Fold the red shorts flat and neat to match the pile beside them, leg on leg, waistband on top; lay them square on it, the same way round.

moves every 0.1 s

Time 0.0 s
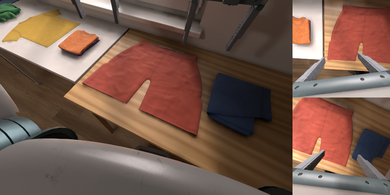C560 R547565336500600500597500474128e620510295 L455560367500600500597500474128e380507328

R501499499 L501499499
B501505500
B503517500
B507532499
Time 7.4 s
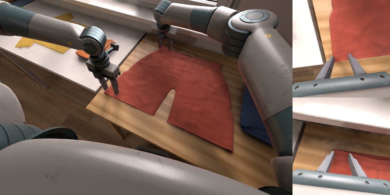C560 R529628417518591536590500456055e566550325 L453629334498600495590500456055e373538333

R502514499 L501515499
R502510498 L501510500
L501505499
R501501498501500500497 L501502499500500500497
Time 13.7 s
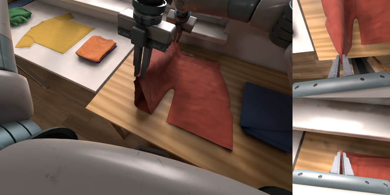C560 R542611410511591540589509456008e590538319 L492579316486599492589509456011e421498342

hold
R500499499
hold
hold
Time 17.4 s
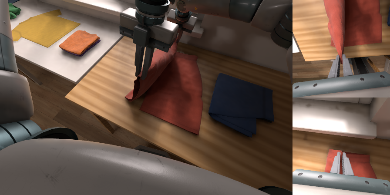C560 R542611409510591540589509456008e592538319 L493579315486599491589509456011e422498342

R504496498501500503500 L509498494500500503500
R505497497502500504500 L511498493500499503500
R506497496502500504500 L513499492500499504500
R507497496502500505500 L515499492499499504500
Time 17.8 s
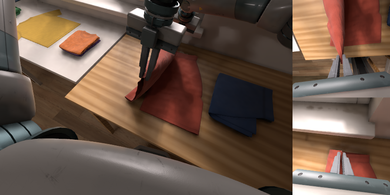C560 R544610409507590542589514456008e596538317 L496579313482598491589513457011e429496342

R507497496503500505500 L517501491499500505500
R508498496503500506500 L518504490499499505500e533498501
R508499495503500506500 L520507489500499505500
R509500495503500506500 L521510488500499505500
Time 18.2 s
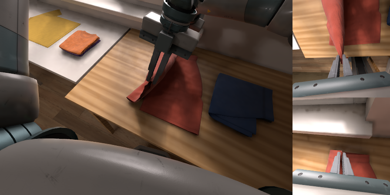C560 R546610408501589545588520457008e602539314 L501580311477597490589517457011e441495342

R509502495503500506500 L523513487500499505500
R509504495503500507500 L524516487499499506500
R510505495503500507500 L525520487499499506500
R510506495504500507500 L525523486499500506500e547514498
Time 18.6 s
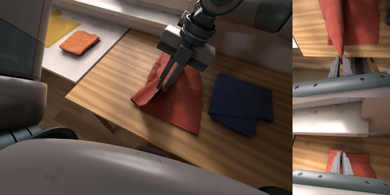C560 R550611406494587548585530457008e610542310 L511586306469594489588524458011e456498343

R509507495504500507500 L526527486500500505500
R510508494504500507500 L526529485500499505500
R510509494503500507500 L526531486500499505500
R509510495503500506500 L526533486499499505500
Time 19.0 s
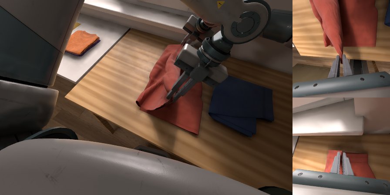C560 R553614405486584552583539459008e618546306 L520596301462592488586530459011e473504341

R509512495503500506500 L525535486499499505500e545528494
R509512495503500506500 L524536486499499505500
R508512495503500505500 L523536487500499505500
R508512495503500505500 L522535487500500504500
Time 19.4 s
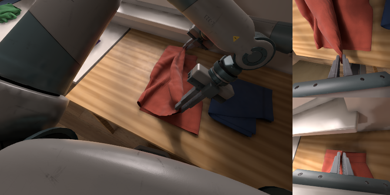C560 R556619403480581555579546460008e623552301 L529609297456589487584536459011e489514338

R506511496502500504500 L520533489500500503500
R506510496502500504500 L518530490500500502500
R504508497502500503500 L515526492500499502500
R503507498502500503500 L512522493500499502500e520519491
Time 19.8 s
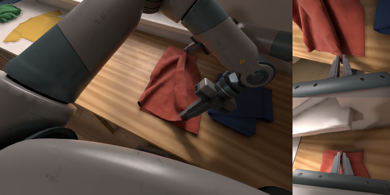C560 R559623402476579557577551462008e627556298 L536620293452587486582539459011e499524335

R503505498 L508516495
L505511495500500501500
R500501499
R499500499500500500500
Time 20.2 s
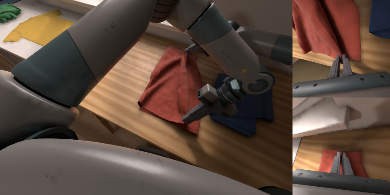C560 R560624402475577558576553462008e628557296 L538625292450586486582541460011e503528333

hold
hold
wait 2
R498499500
L498499500
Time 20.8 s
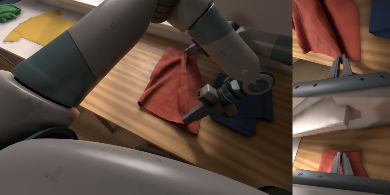C560 R560625402475578558576553462008e628558296 L538625292450586486582541460011e503528333

hold
R498499500
hold
hold
hold
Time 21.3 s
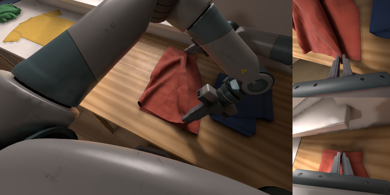C560 R559625402475578558576553462008e628558297 L538625292450586486582541460011e503528333

hold
R500499499 L500500498
R501500498 L501502497
R503502498 L502503496e503509500
R505503497 L504505495e503514501
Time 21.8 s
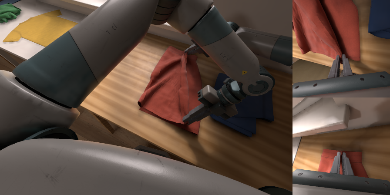C560 R560625402475578558576553462008e628558296 L539626291450586486582541460011e504529333

R505504497 L505505494e502517502
R505503496 L505506494e503518501
R504503497 L504504495e503514500
R503501498500500500512 L503503496500500500511
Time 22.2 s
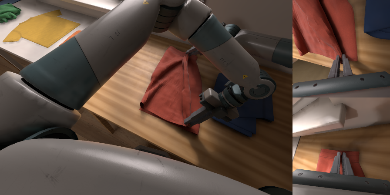C560 R562627400475578558576553462008e629559295 L541628290450586486582541460011e505534333

hold
R500499499
hold
hold
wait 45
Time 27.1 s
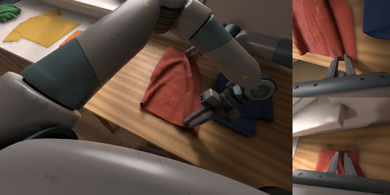C560 R562627400475578558576553462020e630559295 L541628289450586486582541460022e505534333

R499499499500500500509 L499499499500500500510
hold
hold
hold
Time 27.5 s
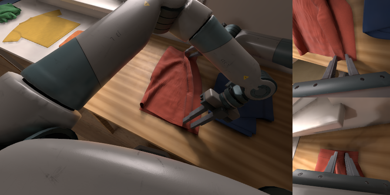C560 R562627400474578558576553462029e630559295 L541628289450586486582541460032e506534333

hold
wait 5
R500499499 L500500498500500499500
R502499498 L502500498499500498500
R506498496 L505499496499500497500
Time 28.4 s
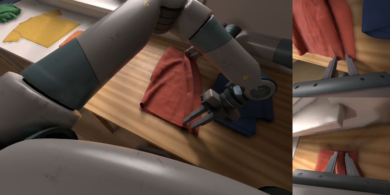C560 R563627400474578558576553462029e630559294 L542628289451586486582540459032e505535333

R508498494 L508499495498500495500
R511497492 L512499493497500494500
R514497491 L515499492497500493500
R516496489 L517499491496500492500
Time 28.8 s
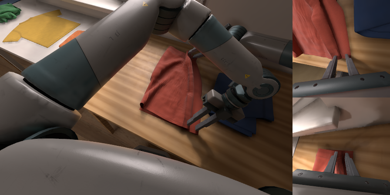C560 R568627398474578558576553462029e633558291 L546628287457589483585533458032e505535333

R518496488 L519499491496500491500
R520495486 L523498491495500490500
R520495485 L524496492495500489500
R519493486500500499500e512493486 L519493494497500490500
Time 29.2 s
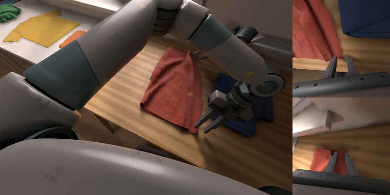C560 R575625393474577558576553462029e638558285 L554627284468592478588520456032e504537334

R516491486499500498500 L511491497498500492500
R512487487499500497500 L504487500500500494500
R510484488498500496500 L499484503501500495500
R507481489498500496500 L498480506502500495500
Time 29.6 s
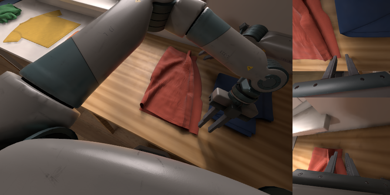C560 R579622389477579557577551462029e641554281 L556624284474594477589514456032e501535336

R505479490497500495500 L497478508502500496500
R503478491498500496500 L496477510502501497500
R502477492498500496500 L495477510501501497500e487484505
R501479493498500497500 L494479510501500497500e488484504
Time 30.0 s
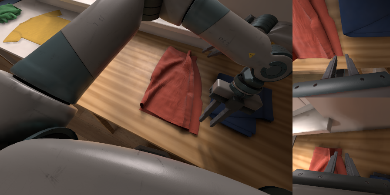C560 R581614386481582555580545460029e642549280 L555616288479596480589510456032e497529338

R500482494498500497500 L494481509501500498500
R499486496 L495485507
R499490497 L496489504501500499500
R499494498500500499500
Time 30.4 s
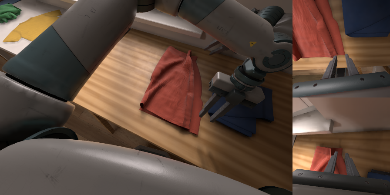C560 R581610385483583554581543460029e643545280 L554611290481596481589509456032e494524339

L498497501
hold
hold
hold
R497499498 L497500500
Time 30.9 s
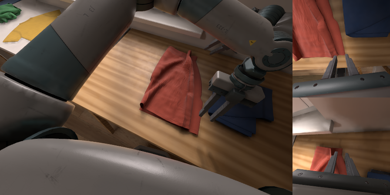C560 R581609385483583554581542460029e642545280 L554610290481596481589509456032e493524339

R495499496499499499500 L496500500
R490499493497497497500 L492500502500499499500
R486499491496496496503 L489501503501498498503
R482500488495495494500 L485502504501498497500
